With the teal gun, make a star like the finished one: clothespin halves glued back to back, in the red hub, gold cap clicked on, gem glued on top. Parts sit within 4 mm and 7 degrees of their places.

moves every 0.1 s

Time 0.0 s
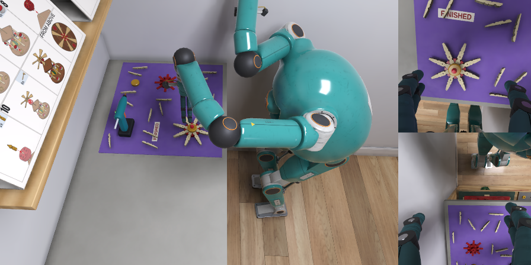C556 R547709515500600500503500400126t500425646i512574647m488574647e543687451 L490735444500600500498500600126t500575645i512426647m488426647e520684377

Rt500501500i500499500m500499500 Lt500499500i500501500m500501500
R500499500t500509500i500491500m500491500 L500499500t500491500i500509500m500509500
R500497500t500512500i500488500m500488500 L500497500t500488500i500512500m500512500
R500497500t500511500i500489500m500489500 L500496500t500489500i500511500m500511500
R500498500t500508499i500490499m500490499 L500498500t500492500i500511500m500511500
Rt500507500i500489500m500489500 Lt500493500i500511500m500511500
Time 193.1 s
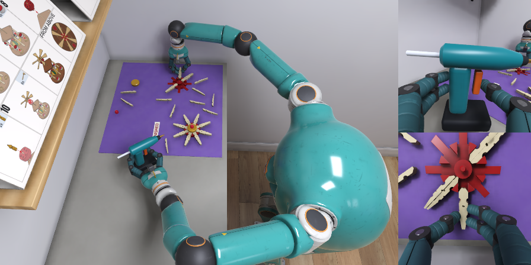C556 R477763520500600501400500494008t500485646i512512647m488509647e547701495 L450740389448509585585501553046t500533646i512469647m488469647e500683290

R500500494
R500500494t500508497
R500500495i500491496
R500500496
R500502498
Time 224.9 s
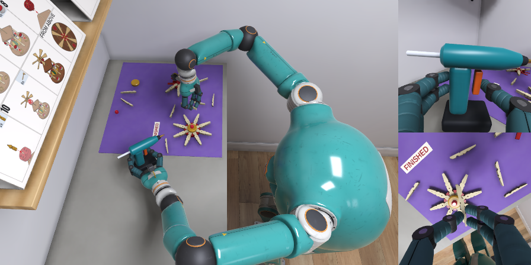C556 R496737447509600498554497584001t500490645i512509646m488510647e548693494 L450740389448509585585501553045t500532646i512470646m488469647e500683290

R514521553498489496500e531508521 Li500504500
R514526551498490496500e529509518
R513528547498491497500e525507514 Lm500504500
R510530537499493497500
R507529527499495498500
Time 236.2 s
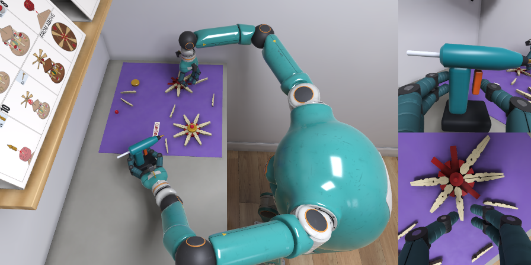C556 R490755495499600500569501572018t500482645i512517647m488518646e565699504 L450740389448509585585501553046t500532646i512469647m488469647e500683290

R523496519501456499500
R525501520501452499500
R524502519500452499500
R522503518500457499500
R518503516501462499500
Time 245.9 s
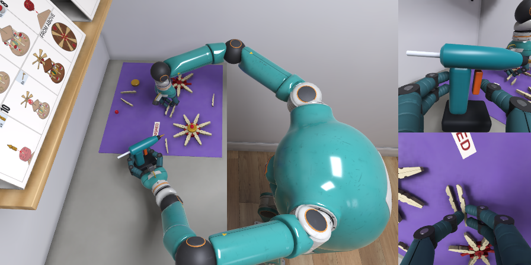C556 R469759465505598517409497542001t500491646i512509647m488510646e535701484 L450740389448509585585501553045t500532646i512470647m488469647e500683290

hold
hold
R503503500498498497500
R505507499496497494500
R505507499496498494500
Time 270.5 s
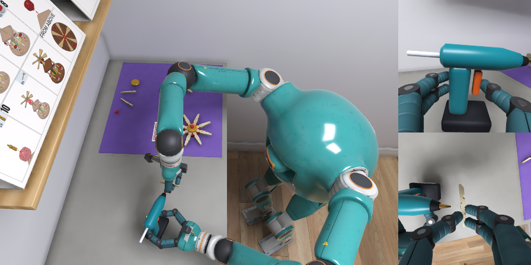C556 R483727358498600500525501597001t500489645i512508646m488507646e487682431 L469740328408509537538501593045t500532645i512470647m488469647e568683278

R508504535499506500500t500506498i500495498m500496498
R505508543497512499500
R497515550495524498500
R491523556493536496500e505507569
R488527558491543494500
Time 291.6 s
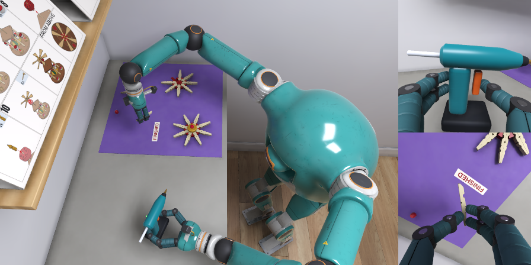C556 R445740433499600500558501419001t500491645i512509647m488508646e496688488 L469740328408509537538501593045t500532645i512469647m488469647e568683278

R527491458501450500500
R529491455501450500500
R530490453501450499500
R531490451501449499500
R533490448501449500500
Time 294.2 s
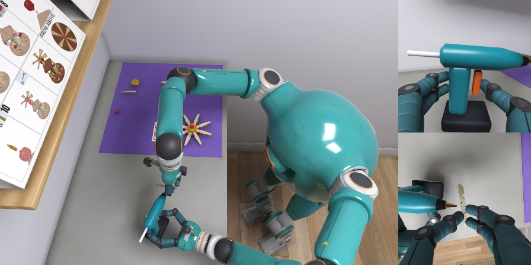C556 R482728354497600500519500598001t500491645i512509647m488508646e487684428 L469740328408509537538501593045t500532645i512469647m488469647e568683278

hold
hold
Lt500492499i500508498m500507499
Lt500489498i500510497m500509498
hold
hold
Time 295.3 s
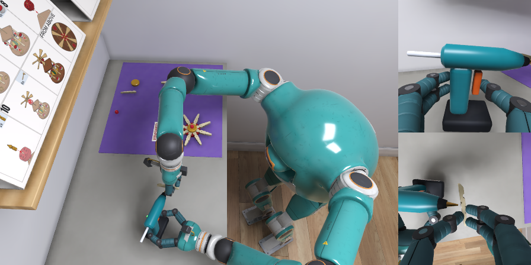C556 R482728354497600500519500598001t500491645i512509647m488508646e487684428 L469740328408509537537501593043t500532646i512471646m488471647e568683278

Lt500494499i500504499
Lt500494499m500504499
Li500504499
Lt500495499m500504499
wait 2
R505500511
R508500523
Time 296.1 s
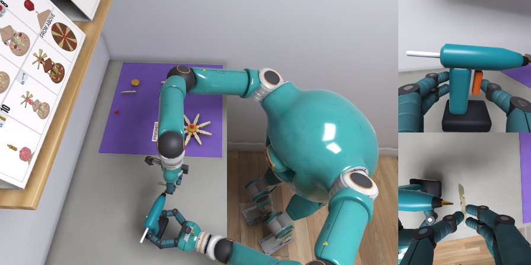C556 R484728357497600500519500598001t500491645i512509647m488508646e486684429 L469740328408509537538501593045t500533646i512470646m488469647e568683278

R506501534500501499500
R501502540500504499500
R491505544499518500500
R481506545499532501500
R475508548499538502500
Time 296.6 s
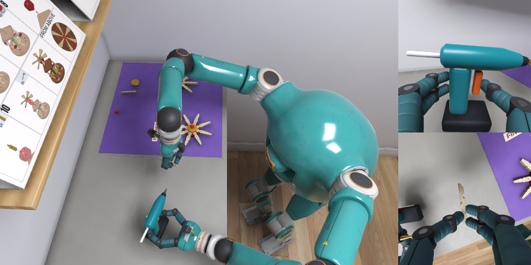C556 R479730380496600500550502587001t500491645i512509647m488508646e485685451 L469740328408509537538501593045t500533646i512470646m488469646e568683278

R472508551498538502500e508500549
R470509553498537502500
R470509553498537501500
R471509553497537501500
R471508553497537502500 Li500504500m500504500
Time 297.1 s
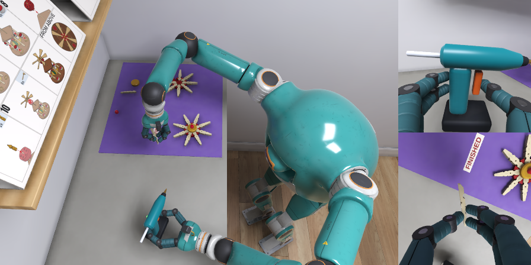C556 R462735408493600499594507534001t500491645i512509647m488508646e490687476 L469740328408509537538501593045t500533646i512470646m488469646e568683278

R471509552497539502500
R472509552496540502500
R471509552495541503500
R471509552495543503500
R471510552495546502500
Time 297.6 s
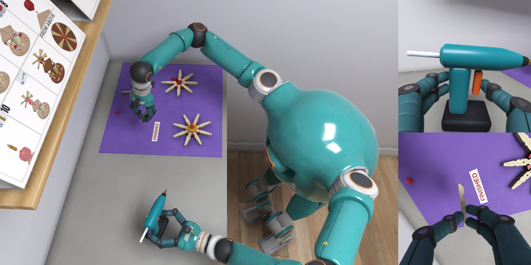C556 R446740435488599499590510457001t500491645i512509647m488508646e499689493 L469740328408509537538501593046t500533646i512469647m488469647e568683278

R472511551494545502500e515499517
R472511552495537502500
R472511552496528502500
R473513552497524501500
R472514551496524501500
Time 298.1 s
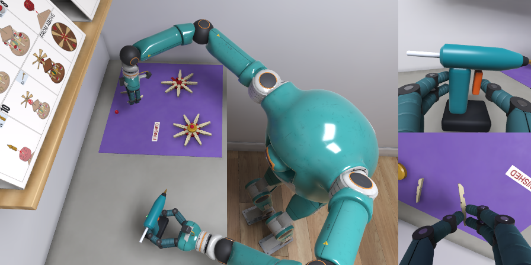C556 R430746463486599499549506413001t500491645i512509647m488508646e504691500 L469740328408509537537501593046t500533646i512469647m488469647e568683278

R472516550495528502500
R474518548495531502500
R480517538496527502500
R485516527497521502500
R491516516498512501500
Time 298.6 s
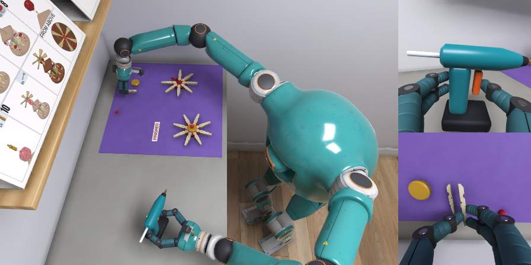C556 R418755483482598498503499400001t500491645i512509647m488508646e502694499 L469740328408509537537501593046t500533646i512469647m488469647e568683278

R495515508
R498509503
R500503501501500501500
hold
R500499500500500500500
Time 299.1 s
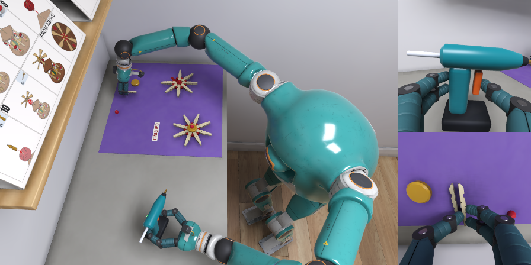C556 R417759484482598499502499400001t500491645i512509647m488508646e502696499 L469740328408509537538501593046t500533646i512469647m488469647e568683278

hold
hold
R500504502
R499508504499500500500
R499508505
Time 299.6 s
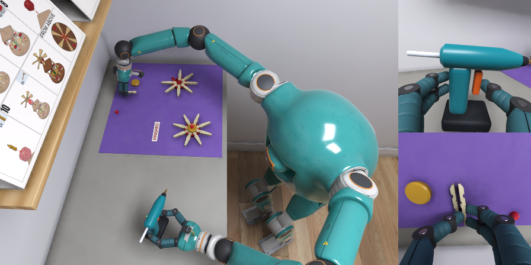C556 R417761485482598498502498400001t500491645i512509647m488508646e501696499 L469740328408509537538501593046t500533646i512469647m488469647e568683278

R499505505
R500502504
R500501503t500505498i500495498m500496499
Rt500502499i500498499m500499499
R500500501t500499500i500501500m500501500
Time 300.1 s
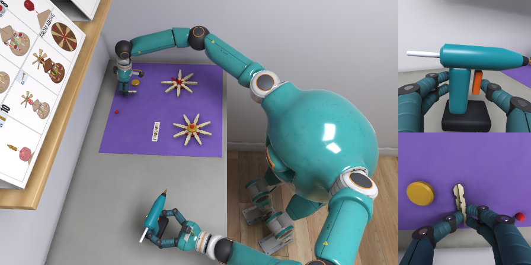C556 R417762487482598498502498400002t500490645i512510647m488509646e501697499 L469740328408509537538501593046t500533646i512469647m488469647e568683278

Rt500498500i500502500m500502500
Rt500497500i500503500m500503500
Rt500496500i500504500m500504500
Rt500492500i500508500m500508500
hold
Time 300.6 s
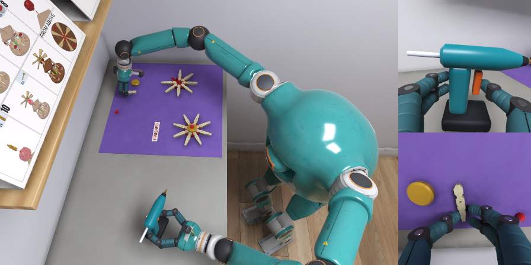C556 R417762487482598498502498400015t500483645i512516647m488515646e501697499 L469740328408509537537501593046t500533646i512469647m488469647e568683278

hold
Ri500502500m500503500
hold
hold
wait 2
R501502501501497494500
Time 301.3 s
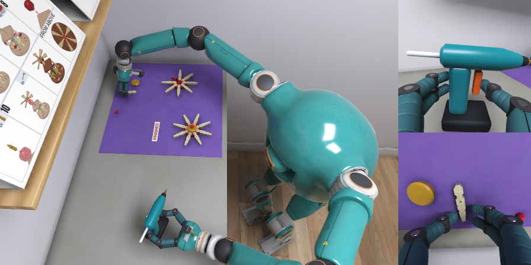C556 R417762487483599498502498400021t500480645i512519647m488519647e501697499 L469740328408509537538501593046t500533646i512469647m488469647e568683278

R501504502502495488500
R501506500501495488500
R502507500501496490500
R502506501501498494500
R500503500501499498500
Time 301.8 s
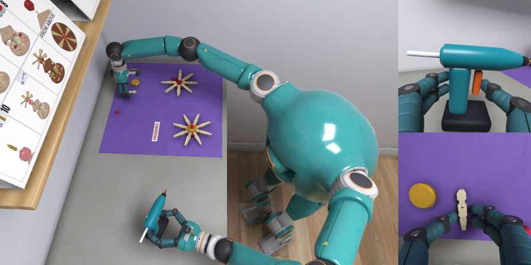C556 R418765488500600499509499400021t500480645i512519647m488519647e493702488 L469740328408509537537501593046t500533646i512469647m488469647e568683278

R500502501
hold
Rt500504500i500496500m500496500
Rm500495500
Rt500504500i500495500
R500503501t500504500i500495500m500495500
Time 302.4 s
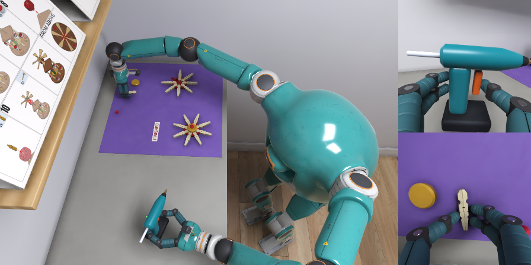C556 R418765487500600499509499400016t500483645i512518647m488516647e493702488 L469740328408509537537501593046t500533646i512469647m488469647e568683278

Rt500504500i500495500m500495500
Rt500504500i500494500m500495500
Rt500499500m500498500
Rt500499500i500494500m500500499
Rt500504499i500497499m500497499
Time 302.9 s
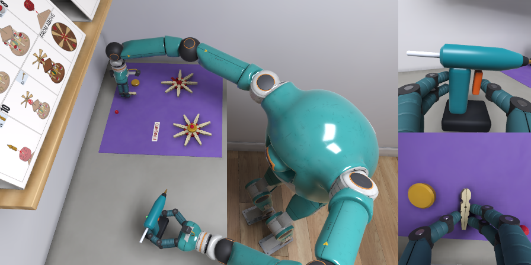C556 R418764487500600499509499400012t500485646i512516647m488512647e493702488 L469740328408509537537501593046t500533646i512469647m488469647e568683278

Rt500508497i500495498m500495498
Rt500510496i500494497m500493498
Rt500508497i500492498
Ri500492498
Rt500506498
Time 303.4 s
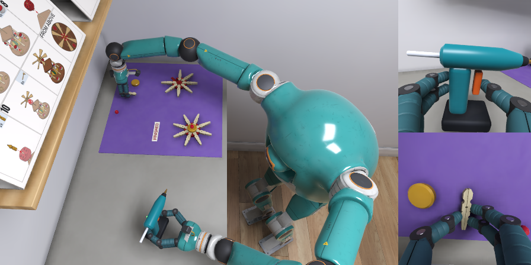C556 R418765487500600499509499400009t500488645i512517647m488511647e493702488 L469740328408509537538501593046t500533646i512469647m488469647e568683278

hold
hold
hold
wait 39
Rm500493497
hold
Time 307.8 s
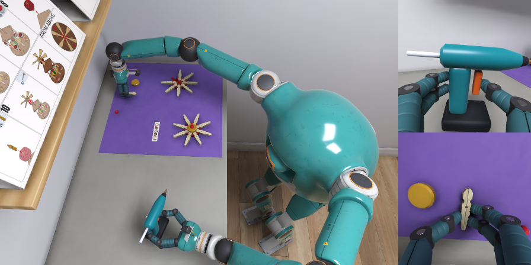C556 R418765487500600499509499400009t500487645i512517647m488511647e493702488 L469740328408509537537501593046t500533646i512469647m488469647e568683278

hold
hold
Rm500494498
hold
hold
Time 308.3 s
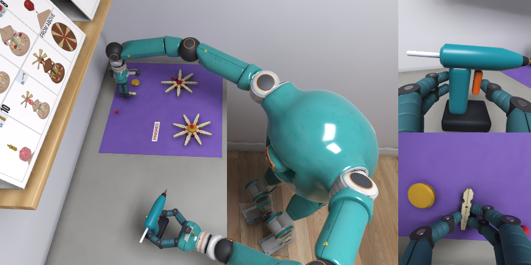C556 R418765487500600499509499400009t500487645i512517647m488511646e493702488 L469740328408509537537501593046t500533646i512469647m488469647e568683278

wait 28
Ri500493498
R500501501t500503499i500496499m500497499
R500499499500500500500t500499500i500501500m500501500
R501493497497500500500t500498500i500502500m500502500
R503488495494500500500t500497500i500504500m500503500
R506491491494500500500m500503500
R508497487495500500500t500497500i500501500m500504500
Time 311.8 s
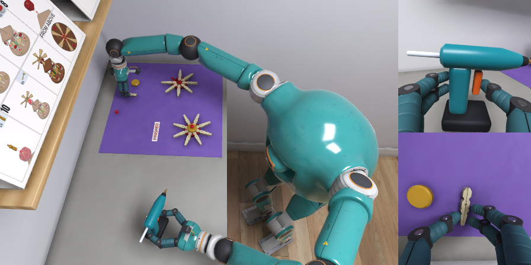C556 R419761485500600494509494401014t500485646i512519647m488513646e494701489 L469740328408509537538501593046t500533646i512469647m488469647e568683278

R506501490497500500500i500498500
R503503495i500497500
R501505499
R500505500m500501500
hold
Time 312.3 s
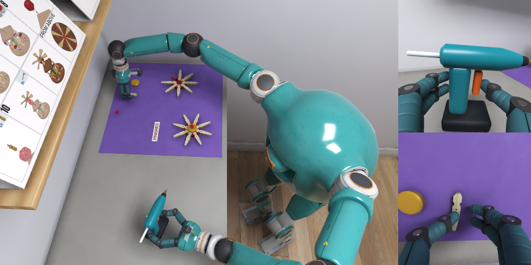C556 R421762482500600490509490401016t500483645i512517647m488516647e495700492 L469740328408509537537501593046t500533646i512469647m488469647e568683278

R500504499t500498501
hold
hold
R500506499e498499498
R500508499t500497501
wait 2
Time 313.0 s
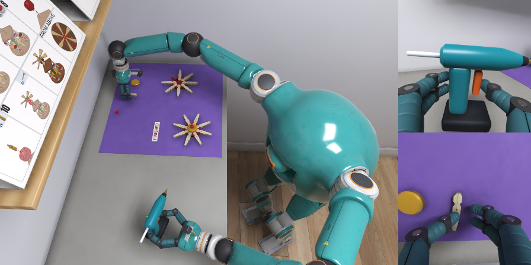C556 R421762482500600491509491401016t500483644i512517647m488517647e495699492 L469740328408509537538501593046t500533646i512469647m488469647e568683278

R500508498t500496502
hold
Rt500496503
Rt500496503
R500507499t500495503
R500503498
R500499497
R500500497
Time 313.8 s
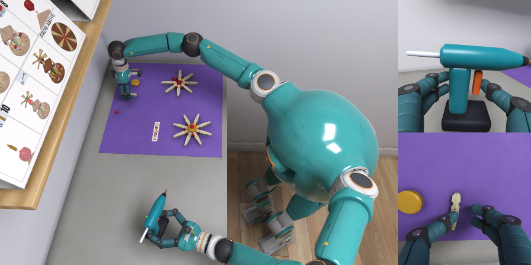C556 R421762481500600491509491401018t500481646i512517647m488517647e495699491 L469740328408509537537501593046t500533646i512469647m488469647e568683278

R500502497
R500505498499500500500
R500507499t500500501
Rt500501500
Rt500501500
hold
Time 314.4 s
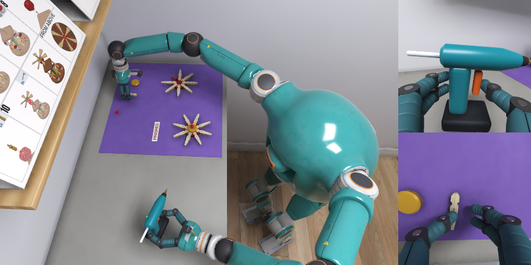C556 R421762481500600491509491401019t500480646i512517647m488517647e495699492 L469740328408509537538501593046t500533646i512469647m488469647e568683278

Rt500501500
Rt500501500
hold
Rt500502499
R500501497
R500496497
R500495499t500502500
R500497500t500501500
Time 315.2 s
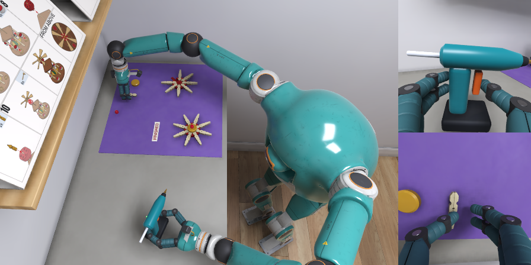C556 R421761480501600490509490401018t500482645i512517647m488517647e495699491 L469740328408509537537501593046t500533646i512469647m488469647e568683278

Rt500499500
R500502499t500499500
R500504499
R500505500
R500505500
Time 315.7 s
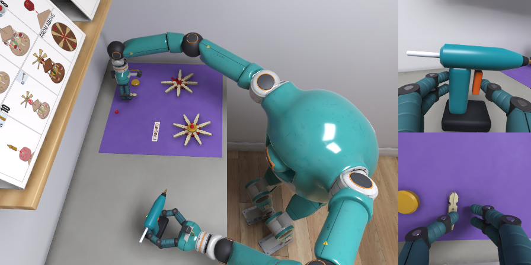C556 R421762480500599490509490401017t500482645i512517647m488517647e495699491 L469740328408509537537501593046t500533646i512469647m488469647e568683278

R500505500
Rt500499501
hold
R500504500t500497502
Rt500496502
Rt500495502
hold
Rt500494503
R500502500
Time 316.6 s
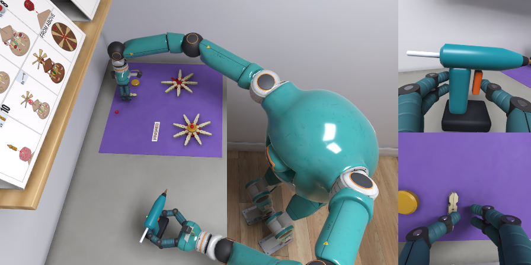C556 R421762480500599490509490401015t500484644i512517647m488517647e495699491 L469740328408509537537501593046t500533646i512469647m488469647e568683278

R500499500t500494503
R501496504t500494502
R502494510
R504495515t500498500
R504496515t500502499
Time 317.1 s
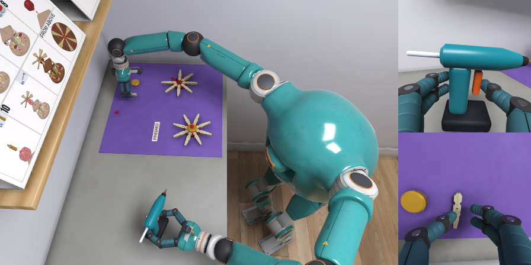C556 R421760483500599490509490401021t500478647i512517647m488517647e496699492 L469740328408509537538501593046t500533646i512469647m488469647e568683278

R503498510t500503499
Rt500503499
hold
hold
R506501493
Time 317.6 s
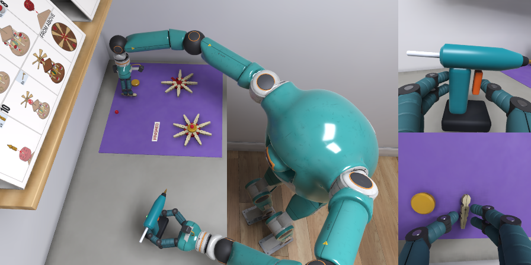C556 R422759486500599490509490401018t500481646i512517647m488517647e497698493 L469740328408509537537501593046t500533646i512469647m488469647e568683278

R512502487
R514502485
R513502487
R508501492
R503501498
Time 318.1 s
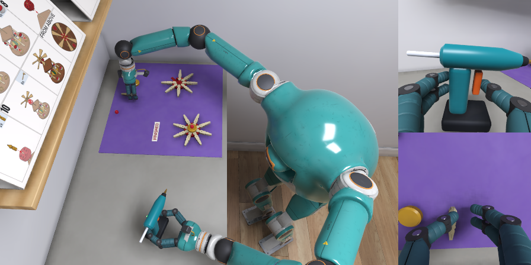C556 R428760480500600490509490401018t500481646i512517647m488517647e502696499 L469740328408509537538501593046t500533646i512469647m488469647e568683278

R500502500
R500504500
R500505500
R500505500
R500506500
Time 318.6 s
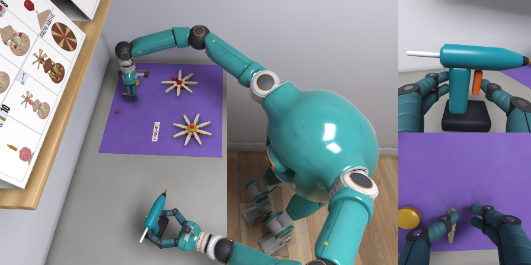C556 R428762480500599490509490401016t500483645i512517647m488517647e502696499 L469740328408509537537501593046t500533646i512469647m488469647e568683278

R500507500
R500508500
R499509500t500496502
Rt500493503
Rt500491503
